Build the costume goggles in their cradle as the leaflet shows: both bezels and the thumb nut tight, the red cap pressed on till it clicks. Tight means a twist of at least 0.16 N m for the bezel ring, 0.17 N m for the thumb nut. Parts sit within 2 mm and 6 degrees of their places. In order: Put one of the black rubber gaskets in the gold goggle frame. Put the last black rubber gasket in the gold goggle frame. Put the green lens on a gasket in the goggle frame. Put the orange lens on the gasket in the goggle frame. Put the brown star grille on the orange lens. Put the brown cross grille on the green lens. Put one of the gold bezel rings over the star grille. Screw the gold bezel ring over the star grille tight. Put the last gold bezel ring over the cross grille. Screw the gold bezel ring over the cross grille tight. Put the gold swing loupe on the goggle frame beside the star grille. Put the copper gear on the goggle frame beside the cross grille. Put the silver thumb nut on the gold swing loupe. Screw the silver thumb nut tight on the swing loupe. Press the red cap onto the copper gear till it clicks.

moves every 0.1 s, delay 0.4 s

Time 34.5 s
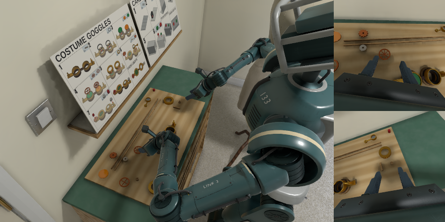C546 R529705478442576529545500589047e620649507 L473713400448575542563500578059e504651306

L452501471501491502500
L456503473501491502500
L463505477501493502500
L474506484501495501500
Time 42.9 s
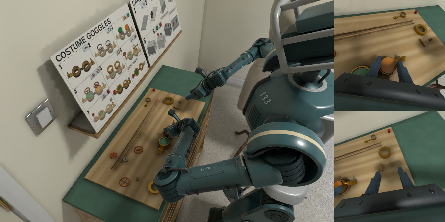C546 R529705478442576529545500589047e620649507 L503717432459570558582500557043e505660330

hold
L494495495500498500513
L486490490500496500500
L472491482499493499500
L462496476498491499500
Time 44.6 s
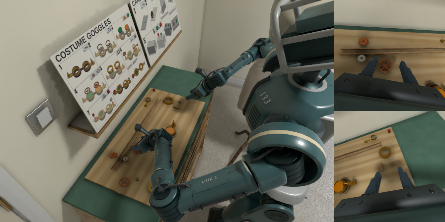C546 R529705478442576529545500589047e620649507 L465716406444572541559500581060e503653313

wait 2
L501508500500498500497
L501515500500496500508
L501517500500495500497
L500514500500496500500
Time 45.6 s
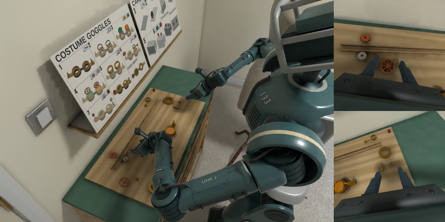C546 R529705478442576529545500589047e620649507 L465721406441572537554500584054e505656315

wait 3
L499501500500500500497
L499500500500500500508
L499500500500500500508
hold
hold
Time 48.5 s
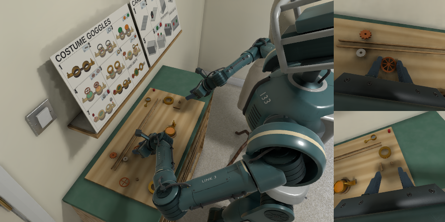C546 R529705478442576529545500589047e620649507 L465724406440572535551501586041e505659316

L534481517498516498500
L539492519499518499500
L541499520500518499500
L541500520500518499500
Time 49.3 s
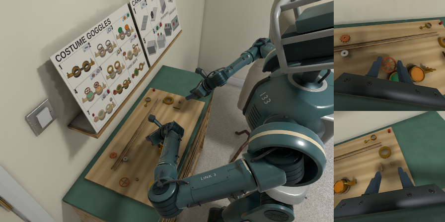C546 R529705478442576529545500589047e620649507 L482711414453574548573501569041e502652315

L522508510502510501500
L514507507501506500500
L507504503500503500500
hold
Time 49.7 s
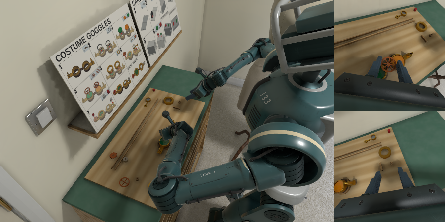C546 R529705478442576530545500589047e620649507 L500712423468573560589501546041e502653319

L500500500
hold
hold
L498501506
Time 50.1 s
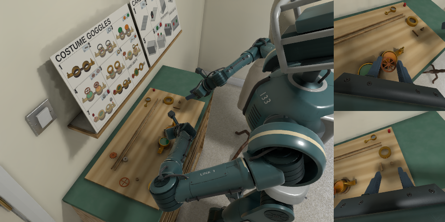C546 R529705478442576529545500589047e620649507 L505714426473572564592501539041e503655321

L496503511
L495504513
L496504511
L497504507
L499504503
L500503501
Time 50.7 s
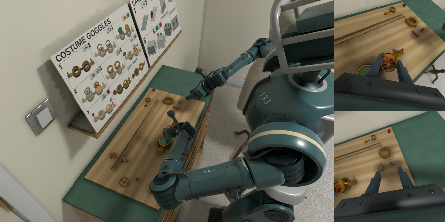C546 R529705478442576530545500589047e620649507 L504715428473572564592501539041e503655323

hold
hold
L500500500500500500514
L500500500500500500506
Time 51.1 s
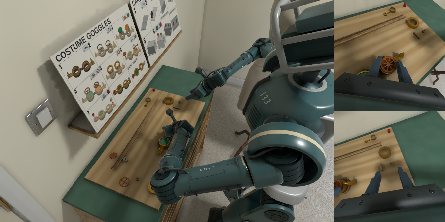C546 R529705478442576529545500589047e620649507 L503717431473572564592501539041e503656326

hold
hold
hold
hold
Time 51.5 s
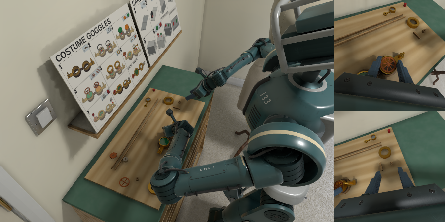C546 R529705478442576529545500589047e620649507 L503717431473572564592501539048e503656326

L495494493500499500512
L488489484500497500500
L479490472499494499500
L472496464499491499500
L467499458499490499500
L467501457499490499500
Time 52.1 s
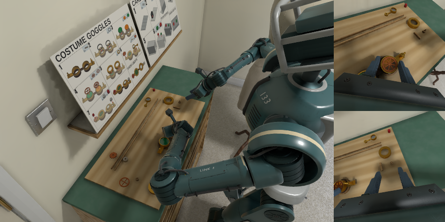C546 R529705478442576529545500589047e620649507 L503716431472572563592501539050e503655325

L467501457499490499500
L467500457499490500500
L467500457499490500500
L467500458499490500500
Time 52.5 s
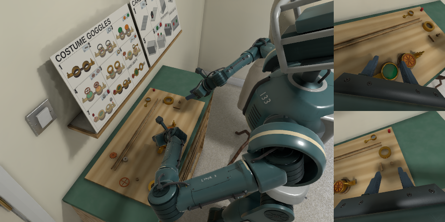C546 R529705478442576529545500589047e620649507 L492714416466573559587500549059e503651313

L466500457500490500500
L467500457500490500500
L467501457500490500500
L467501458500490501500
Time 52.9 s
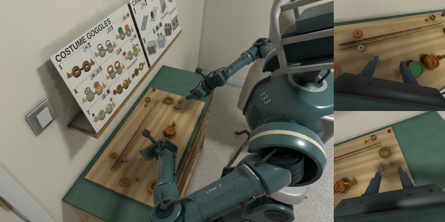C546 R529705478442576529545500589047e620649507 L477714396458574552578500563059e505647299

L471503463501492501500
L477505469501493501500
L484505478500495501500
L489504485500496500500
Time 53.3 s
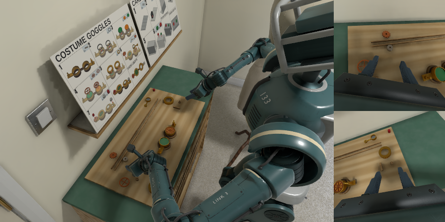C546 R529705478442576529545500589047e620649507 L463714378451574546568500573059e510643288

L494502494
L498501498
hold
hold
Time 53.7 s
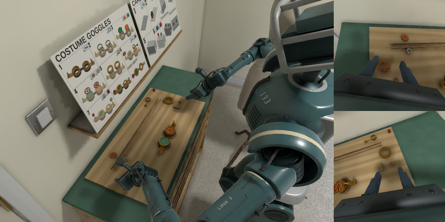C546 R529705478442576529545500589047e620649507 L455715366446573542561500579059e513642282

hold
L501507500500500501497
L501515500500500501496
L501518499500500500508
L501515499500500500497
L501511499
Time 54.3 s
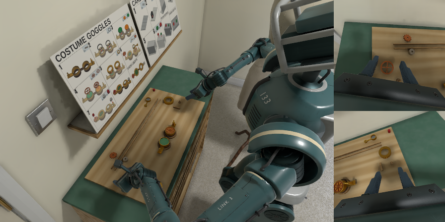C546 R529705478442576529545500589047e620649507 L454716365446573541560500580059e513641282

L500508500500499500497
hold
hold
hold
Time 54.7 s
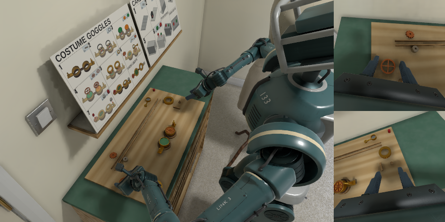C546 R529705478442576529545500589047e620649507 L454722364445573541560500580053e513645283

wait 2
L500501500500500500497
L500500500500500500508
L500500500500500500497
hold
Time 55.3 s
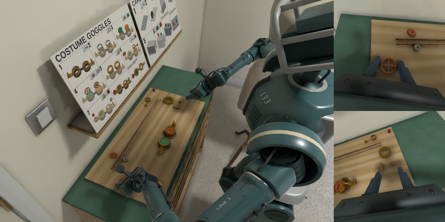C546 R529705478442576529545500589047e620649507 L454724364445573541560501580050e513646284

L500500500500500500497
hold
L500500500499500500497
hold
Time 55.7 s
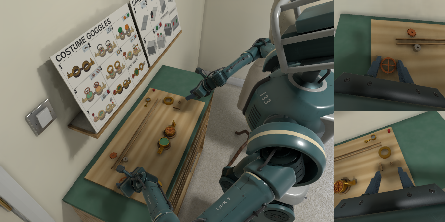C546 R529705478442576529545500589047e620649507 L454724364445573541560501580044e513646284

hold
L500500500500500500496
L500500500501500500508
hold
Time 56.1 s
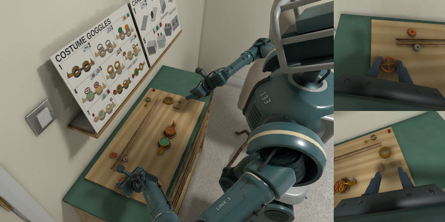C546 R529705478442576529545500589047e620649507 L454724364444573540560501580041e513646284

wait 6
L500488501
L503475503
L512468512499501500500
L523471522
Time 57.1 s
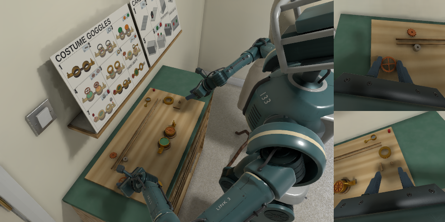C546 R529705478442576529545500589047e620649507 L454724364445573541560501580041e514646284

L532482532
L538493537
L540499538
L540500539501501500500e489514527
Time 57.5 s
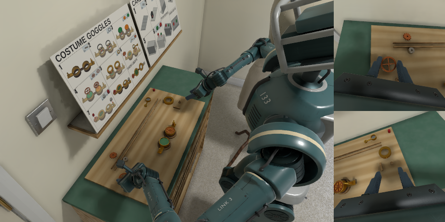C546 R529705478442576530545500589047e620649507 L456715366445573540560501580041e513642282

L540500539
L540500539
L540501538
L539502537500501500500
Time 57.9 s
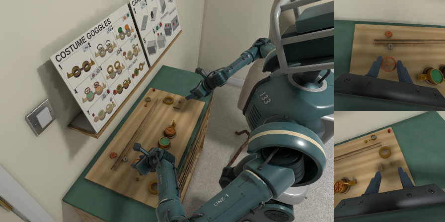C546 R529705478442576530545500589047e620649507 L471711381445573540560501580041e510646288

L535504533
L529507528
L520509519
L513508512
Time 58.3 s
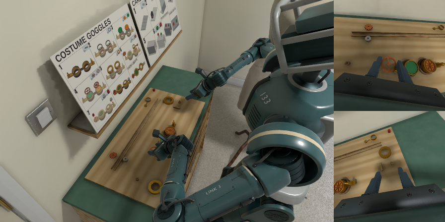C546 R529705478442576530545500589047e620649507 L487711397445573541561501579041e506653303

L506505506
hold
hold
hold
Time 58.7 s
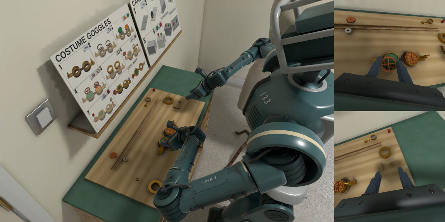C546 R529705478442576530545500589047e620649507 L499713409445573542561501579041e506660316

hold
L495501503
L490503506
L488503507
L490503505
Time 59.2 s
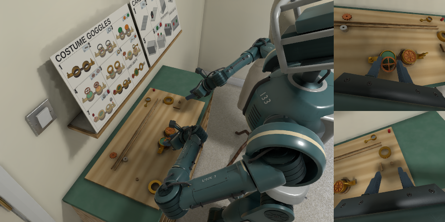C546 R529705478442576529545500589047e620649507 L501715411445573542561501579041e506662318

L494504503
L497505502
hold
hold
